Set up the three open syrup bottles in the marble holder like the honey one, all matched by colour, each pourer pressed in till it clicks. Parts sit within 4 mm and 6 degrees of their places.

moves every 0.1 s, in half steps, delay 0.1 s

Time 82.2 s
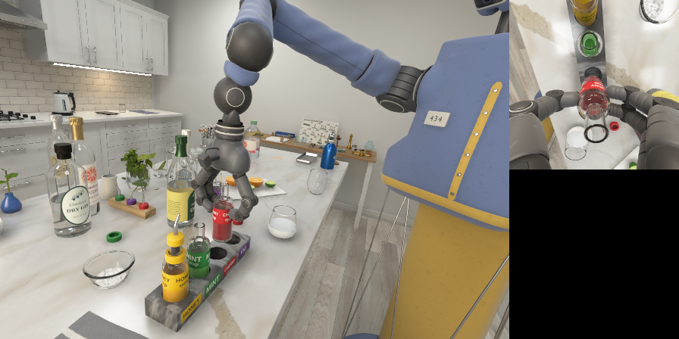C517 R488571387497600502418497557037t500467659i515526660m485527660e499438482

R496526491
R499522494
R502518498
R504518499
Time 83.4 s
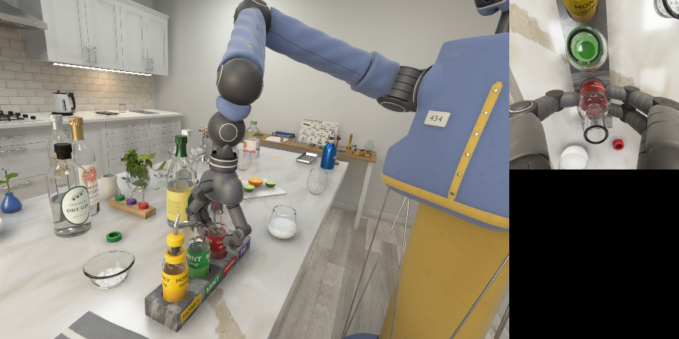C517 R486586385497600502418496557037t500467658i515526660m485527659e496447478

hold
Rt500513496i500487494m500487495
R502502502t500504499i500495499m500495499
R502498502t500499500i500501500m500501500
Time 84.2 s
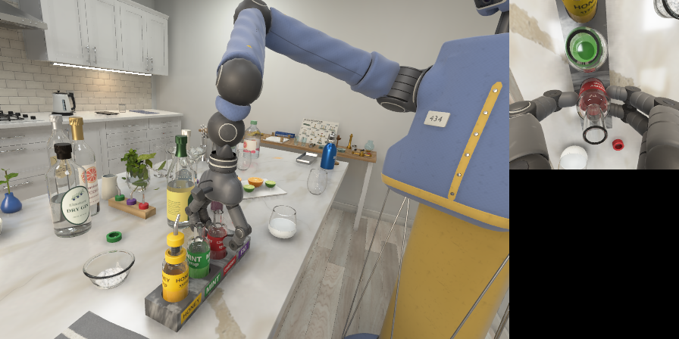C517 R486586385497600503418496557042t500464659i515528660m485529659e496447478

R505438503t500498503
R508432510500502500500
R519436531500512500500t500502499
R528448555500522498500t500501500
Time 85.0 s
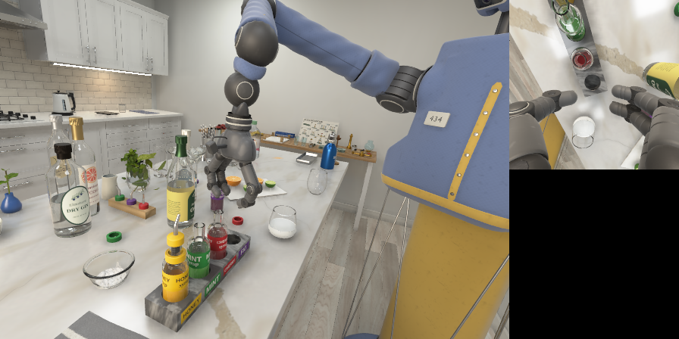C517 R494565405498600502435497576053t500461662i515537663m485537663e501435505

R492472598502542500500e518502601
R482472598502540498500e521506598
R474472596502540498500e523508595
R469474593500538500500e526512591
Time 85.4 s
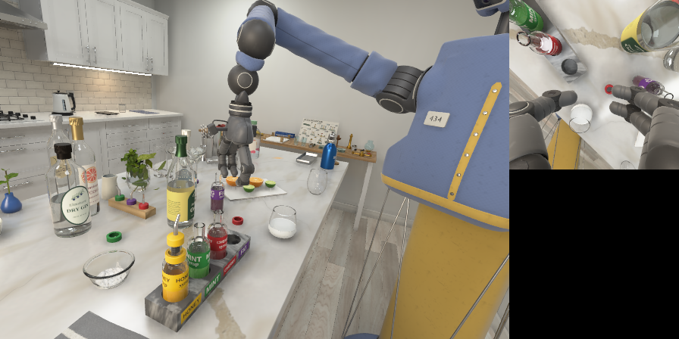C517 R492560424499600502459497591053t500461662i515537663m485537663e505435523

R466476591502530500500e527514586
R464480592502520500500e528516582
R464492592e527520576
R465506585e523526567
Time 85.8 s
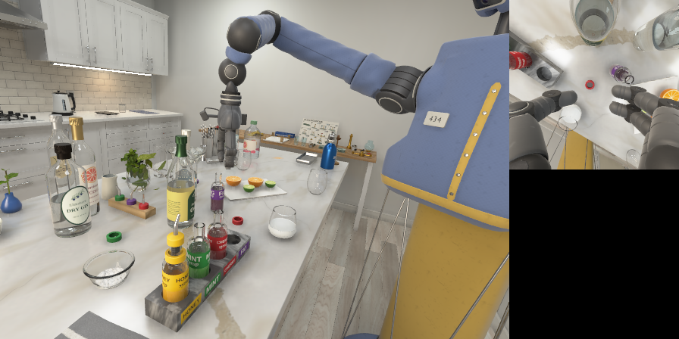C517 R484555445500600502481498598053t500461662i515537663m485537663e512438543

R474528567e512530548
R483542545e504530530
R493544524
R499532506
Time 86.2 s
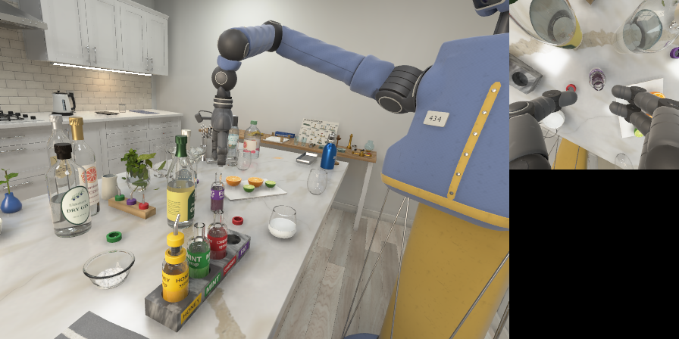C517 R477561460500600502481498598053t500461662i515537663m485537663e515443555

R504514499
R504502499
hold
R504498499500502500500
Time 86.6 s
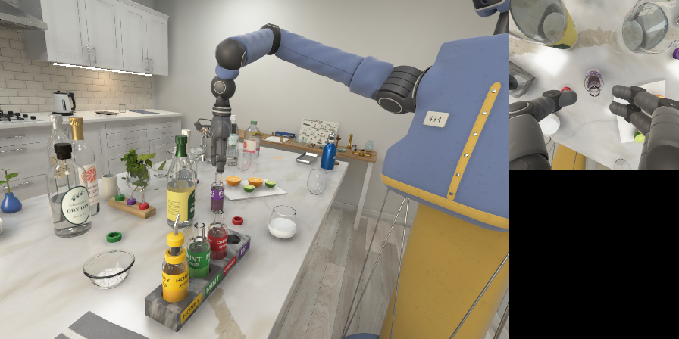C517 R477566461500600503481497598053t500461662i515537663m485537663e514446555

hold
hold
R502514500
R502532500
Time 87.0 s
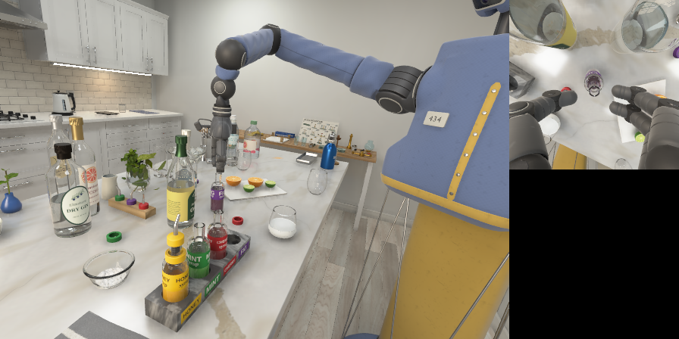C517 R476566461500600503482497598053t500461662i515537663m485537663e514446555

R502548500
R502556500e489524496
R504558501
R504552501e488542501
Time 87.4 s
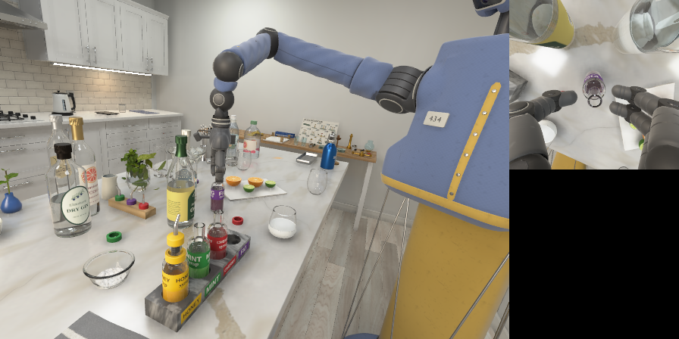C517 R476576461500600503482497598053t500461662i515537663m485537663e512450553

R504542499e490554508
R504532499e494540510
R504518499
R504506499
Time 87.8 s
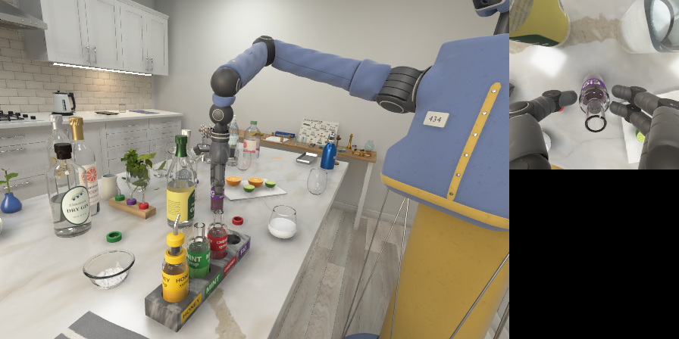C517 R476587462500600503482497598053t500461662i515537663m485537663e509459553

R504500499
hold
hold
R502498500t500503497i500496497m500496497
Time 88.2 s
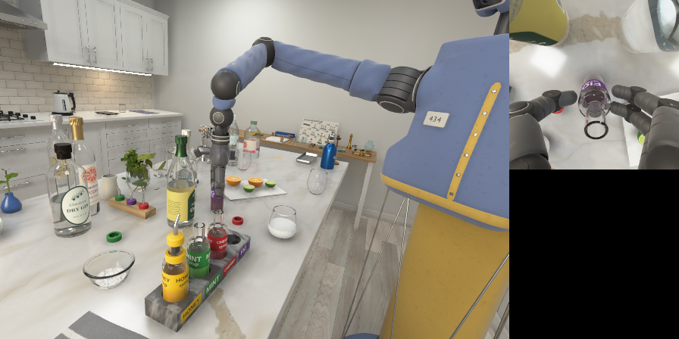C517 R477588462500600503482497598053t500461662i515537663m485537663e509459553

R502500498t500505497i500495497m500495497
Rt500505497m500495497
Ri500497499m500496499
Ri500494499m500494499
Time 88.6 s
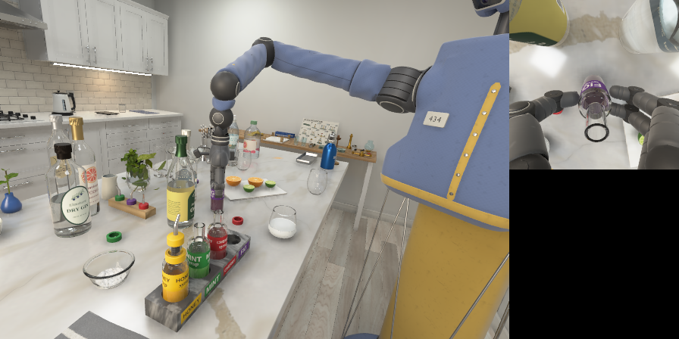C517 R476589461500600503482497598043t500466659i515532661m485532660e509459553

Rt500501500m500495500
Rt500497501i500495500m500499500
Rt500506498i500498499m500498499
Rt500514495i500494497m500493497
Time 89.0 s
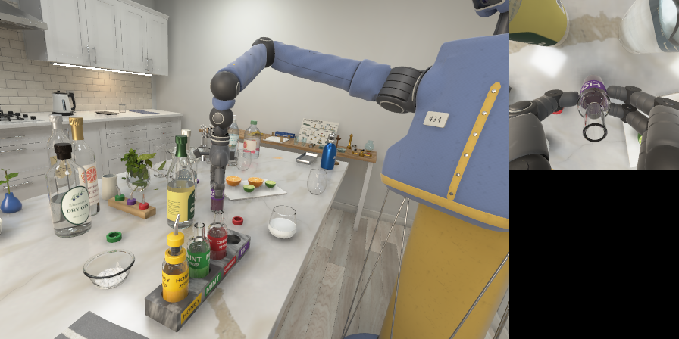C517 R476589462500600503482497598040t500466659i515528660m485529660e509459553

Rt500521492i500489495m500488495
R504492499t500519492i500486494m500486494
R504488499t500518492i500485494m500485494
R504472499i500484493
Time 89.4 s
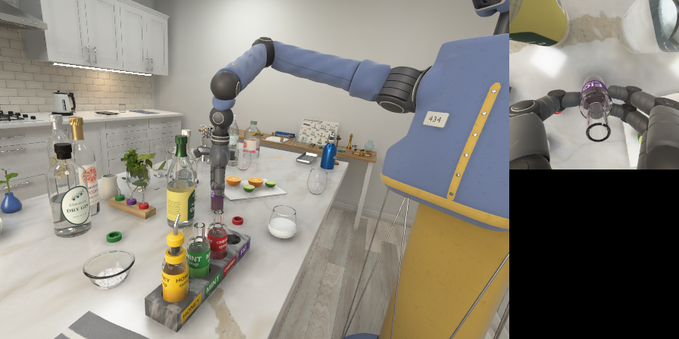C517 R477588462500600503482497598036t500470659i515529660m485529660e509459553

R507458496
R521448481500498500500
R537446463500496500500
R554452445502494500500e489474468
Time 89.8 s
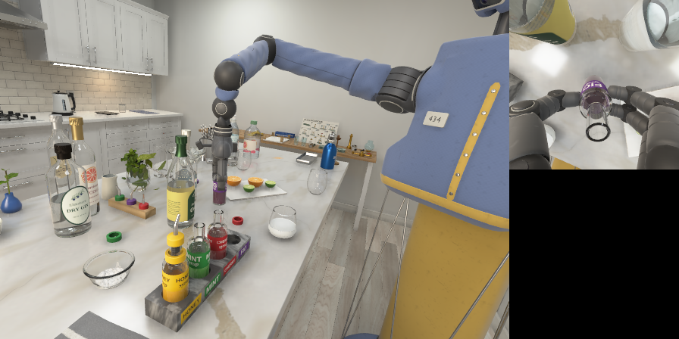C517 R479580459500600502481498598036t500470659i515529660m485529660e510456554

R565462433502494500500e484470452
R566466425502492500500e480474443
R561470423500492500500e481478439
R551470415500492500500e479476429
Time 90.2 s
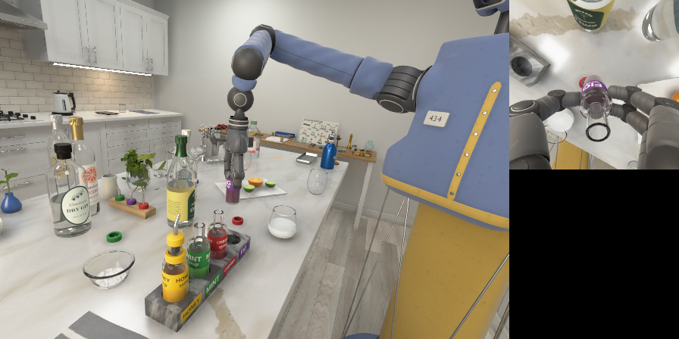C517 R492572444499600504476496597036t500470659i515529660m485529660e507450544

R540470410500492500500e478474417
R522468403500492498500e480474408
R510470402500492498500
R501474402500492500500
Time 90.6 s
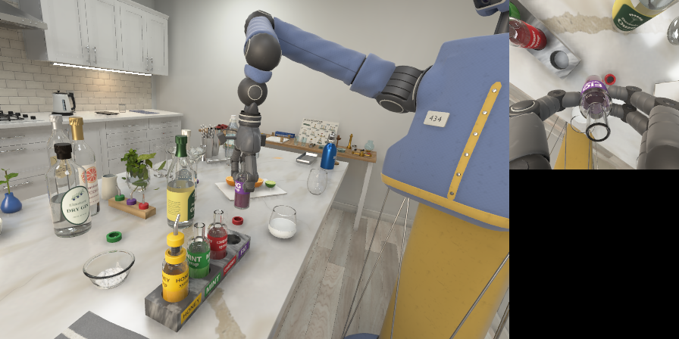C517 R499565421499600504469496595036t500470659i515529660m485529660e502441519

R494482407500492500500
R495496421500494500500
R498510441e490506443
R500518469e493510469
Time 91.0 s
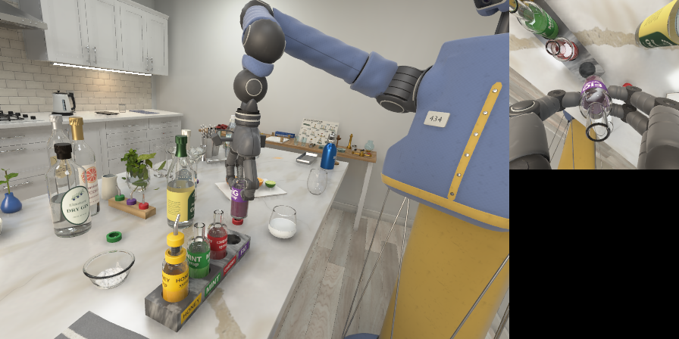C517 R498565404499600505465495594036t500470659i515529660m485529660e499440501

R502520489
R502514500
R502504502
R504498499
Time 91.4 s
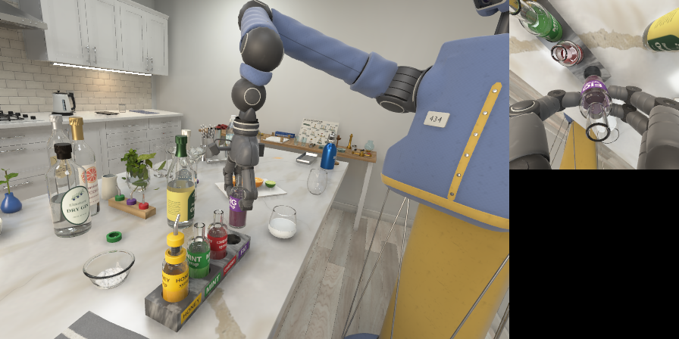C517 R497569403499600505465495594036t500470659i515529660m485529660e498442500

hold
hold
hold
hold
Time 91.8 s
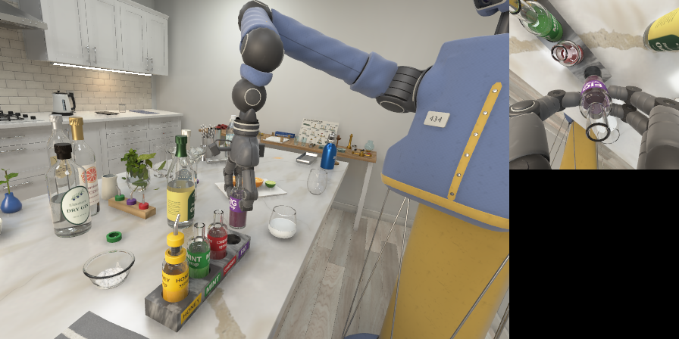C517 R498569403499600504465495594036t500470659i515529660m485529660e498442500

R495508495
R490520490
R490528490
R492526491
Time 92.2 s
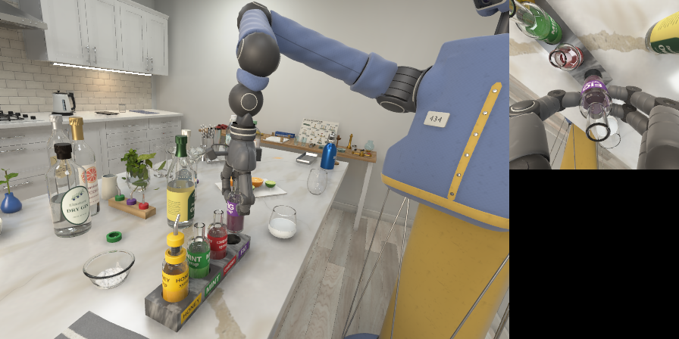C517 R496572401499600504465495594036t500470659i515529660m485529660e498444498

R495522495
R500516498
R504518501
R504522501
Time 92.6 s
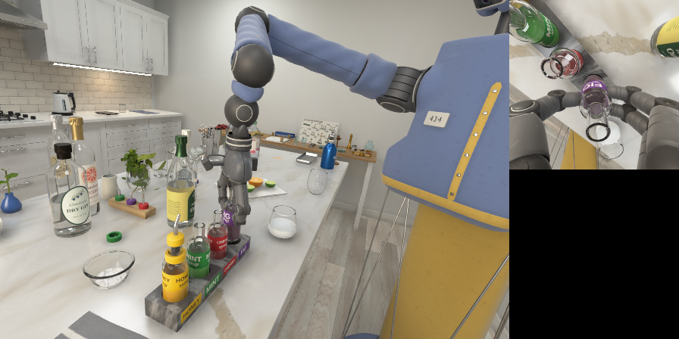C517 R494578401499600504465496594036t500470659i515529660m485529660e496448496

R502526500
R502526498
R504522499e496514493
R504516499
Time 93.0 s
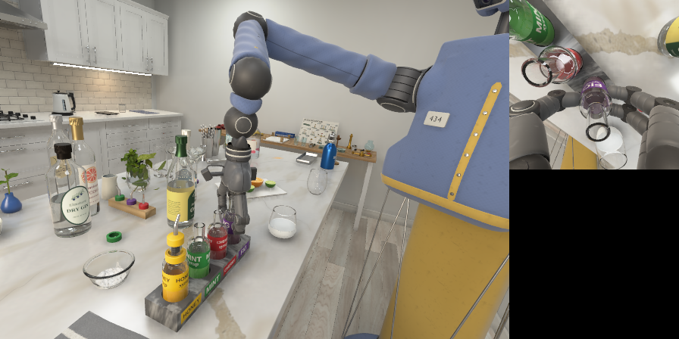C517 R494585401499600505465495594036t500470659i515529660m485529660e495452495

R504506499
hold
hold
Rt500514494i500488495m500488496
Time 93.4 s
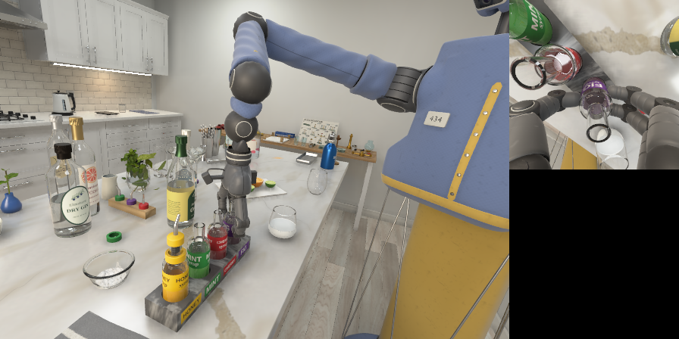C517 R495586401499600504465496594036t500470658i515529660m485529660e495452495

R502498500t500505499i500496499m500496499
Rt500499500i500501500m500501500
R504494499t500498500i500502500m500502500
R503478497t500497500i500503500m500503500
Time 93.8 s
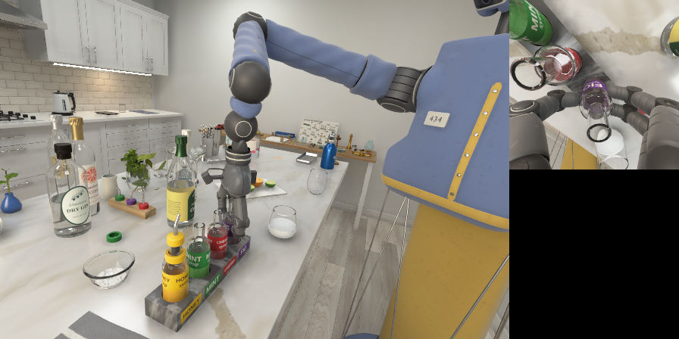C517 R494586401499600504465496594039t500469659i515530660m485530660e495452495

R503458497t500496500i500504500m500504500
R504430499t500494503i500505502m500505502
R509414502t500496502m500504502
R517420511m500502502e517452521
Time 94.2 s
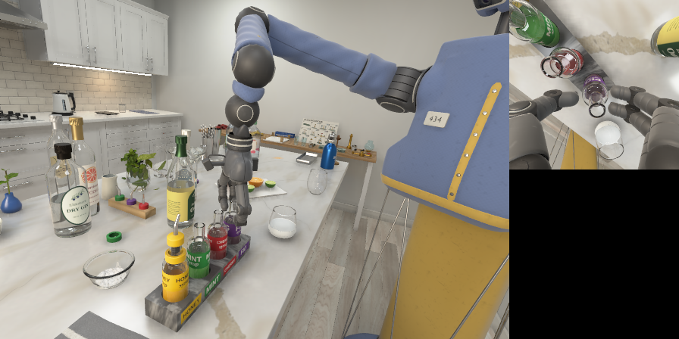C517 R495575401499600504465496594049t500463660i515535662m485535661e496448497

R529440518e514464526
R543472528
R552502540
R543528556
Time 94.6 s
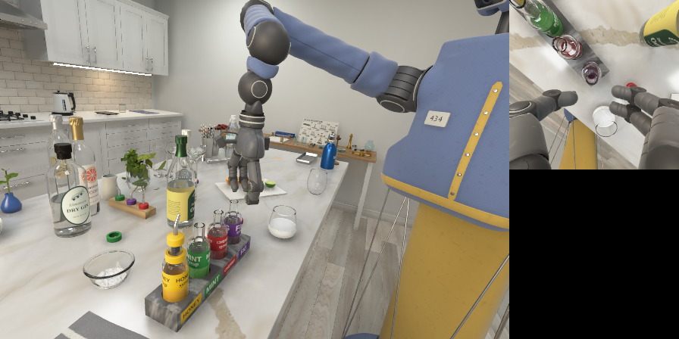C517 R503566407498600504465496594051t500463661i515536662m485536663e499440505

R528544572
R507550580e502536575
R487550585e505540581
R475552583500500500500e507540582
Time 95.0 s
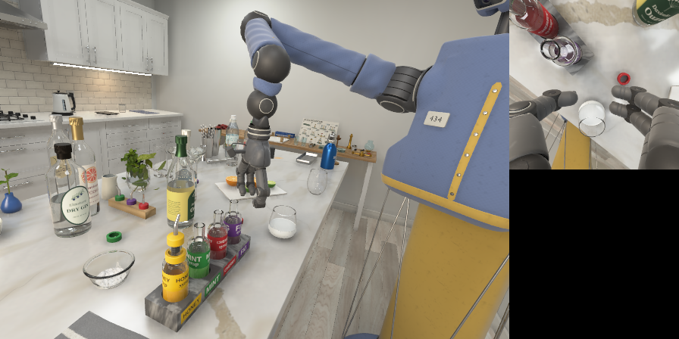C517 R504577425499600504465496594051t500463661i515536662m485536663e500448520

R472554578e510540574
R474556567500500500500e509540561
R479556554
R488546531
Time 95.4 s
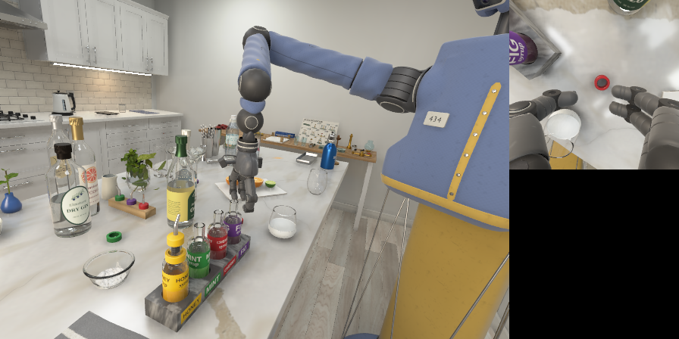C517 R498590440500600503465497594051t500463661i515536662m485536663e502456534

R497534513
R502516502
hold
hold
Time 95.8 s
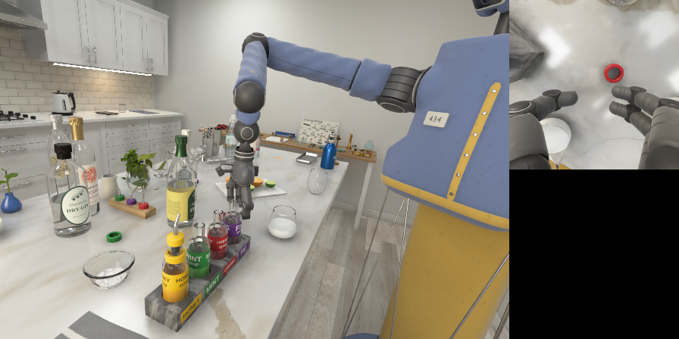C517 R497595442499600504465496594051t500463661i515536662m485536663e501459535

hold
R494512501t500505498i500495497m500495497
R486528503e495534505
R486536503i500495498e494552511
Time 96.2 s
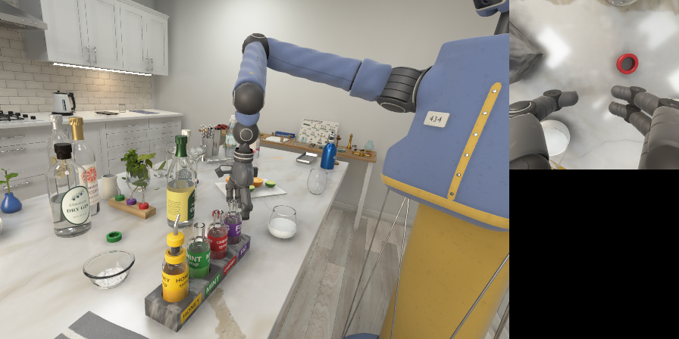C517 R496598442499600504465496594044t500466659i515533660m485533660e501462535

R490534502t500501499i500499499m500499499e496546509
R497526503t500506497i500496498m500496498e497530505
R502516500t500502500i500499500m500499500
R504512499t500500501
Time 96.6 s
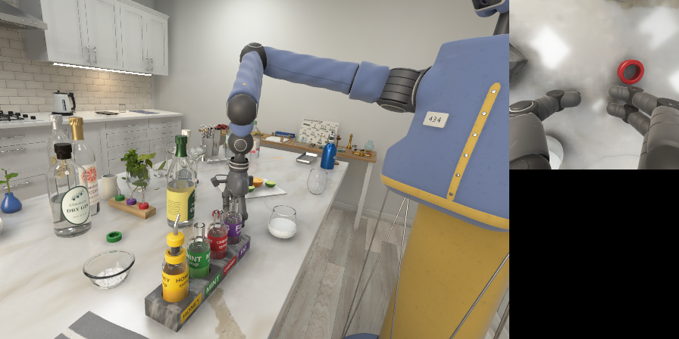C517 R494604443500600504465496594038t500470657i515530659m485530659e500468535

R504510499
Rt500498501
hold
Rt500497502
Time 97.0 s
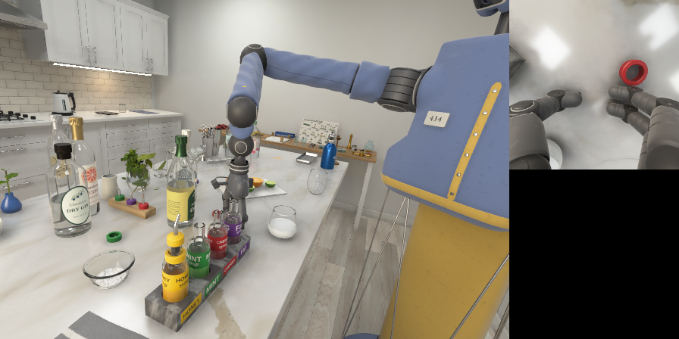C517 R494605443499600503465497594038t500470657i515530660m485531660e500470535

R502502500
R502500500
R502486500t500497503
R502470498t500496503
R503454497t500499500
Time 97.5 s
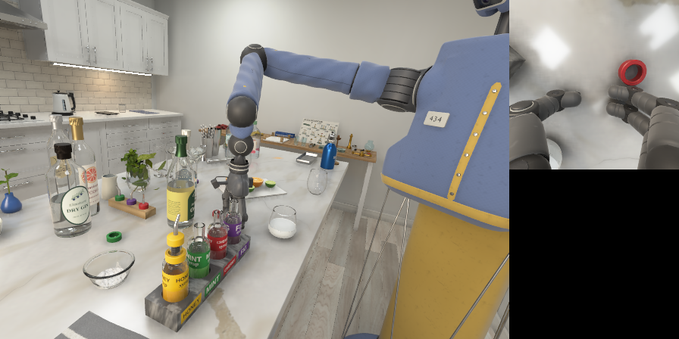C517 R494605443499600503465497594040t500468659i515530660m485531660e500469536

R506446499t500501499
R505458497
R505478497
R503490497
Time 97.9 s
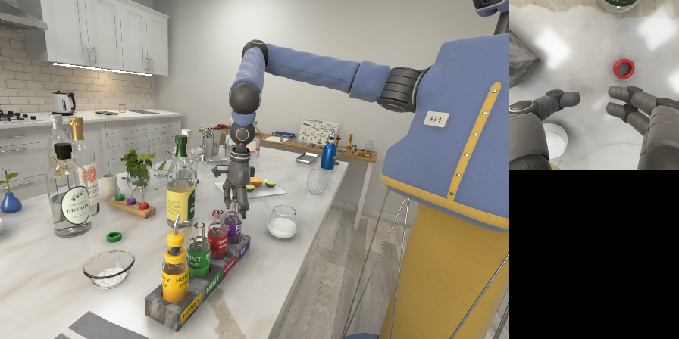C517 R494595442499600503465496594040t500467659i515530660m485531660e501465538

hold
hold
hold
R500480502500504500500e504492507
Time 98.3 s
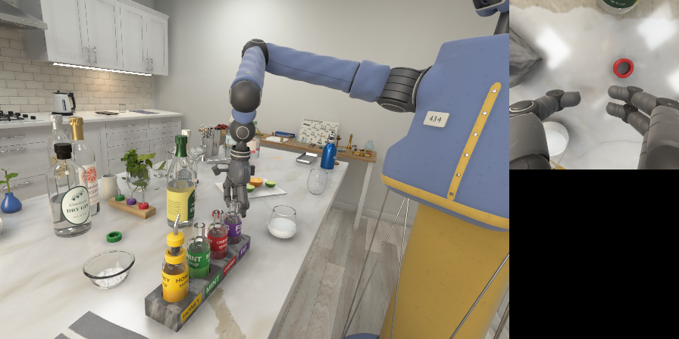C517 R494595442499600504465496594040t500468659i515530660m485531660e501464537

R495462503500512500500e508480510
R487448507500526500500
R478444513500540500500
R469450519500542500500
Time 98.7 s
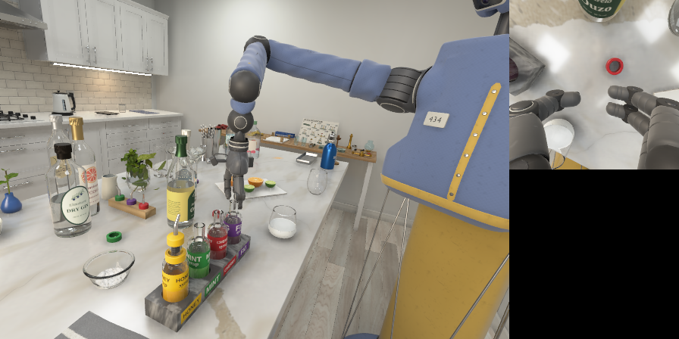C517 R491585444500600503484497599040t500468659i515530660m485531660e504460541

R465468520502540500500
R463498518502540500500
R467526517500542500500e500518508
R471546518500540502500
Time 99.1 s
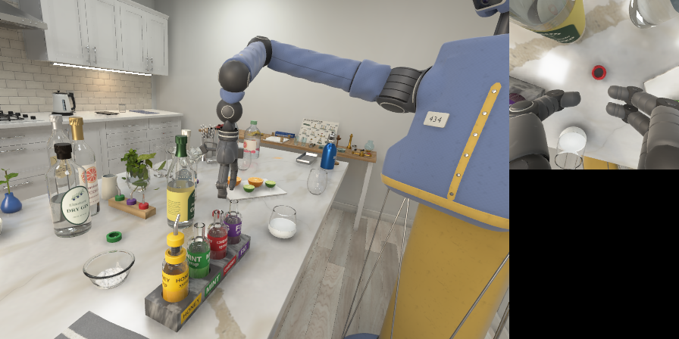C517 R483584449502600504516496599040t500468659i515530660m485531660e505461544

R476550513500536502500
R490544508500524502500
R497528503500510502500
R504512499
